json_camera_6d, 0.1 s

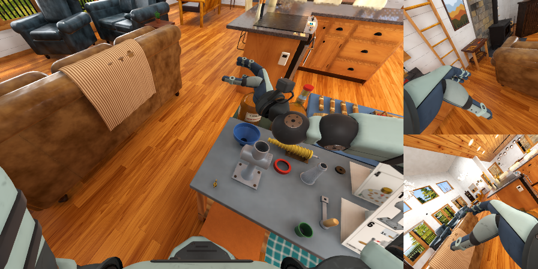R 84 -169 392, -85 -46 25, 52 -71 48, 77, tips 13 -6 104, 20 81 106, 5 85 105, -8 34 56. L -444 -142 260, -28 25 93, 82 -44 37, 81, tips 13 10 103, 18 -89 104, 3 -89 105, -11 -90 102. Base. Head 0 50. Camera 679, 0 -64 -77
{"right": {"position": [0.084, -0.169, 0.392], "rotation": [0.041, -0.540, -0.841, 0.519, -0.707, 0.480], "gripper": 0.077, "thumb": [0.013, -0.006, 0.104], "index": [0.020, 0.081, 0.106], "middle": [0.005, 0.085, 0.105], "ring": [-0.008, 0.034, 0.056]}, "left": {"position": [-0.444, -0.142, 0.260], "rotation": [-0.495, -0.865, 0.085, 0.823, -0.435, 0.366], "gripper": 0.081, "thumb": [0.013, 0.010, 0.103], "index": [0.018, -0.089, 0.104], "middle": [0.003, -0.089, 0.105], "ring": [-0.011, -0.090, 0.102]}, "base": [0.000, 0.000, 0.000], "head": [0.000, 0.872]}

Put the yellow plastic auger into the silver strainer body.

{"right": {"position": [0.114, -0.182, 0.426], "rotation": [0.083, -0.616, -0.783, 0.536, -0.635, 0.557], "gripper": 0.066, "thumb": [0.013, -0.001, 0.105], "index": [0.020, 0.077, 0.106], "middle": [0.005, 0.080, 0.105], "ring": [-0.008, 0.034, 0.055]}, "left": {"position": [-0.444, -0.142, 0.261], "rotation": [-0.495, -0.865, 0.085, 0.823, -0.435, 0.366], "gripper": 0.081, "thumb": [0.013, 0.010, 0.103], "index": [0.018, -0.089, 0.104], "middle": [0.003, -0.089, 0.105], "ring": [-0.011, -0.090, 0.102]}, "base": [0.000, 0.000, 0.000], "head": [0.001, 0.872]}
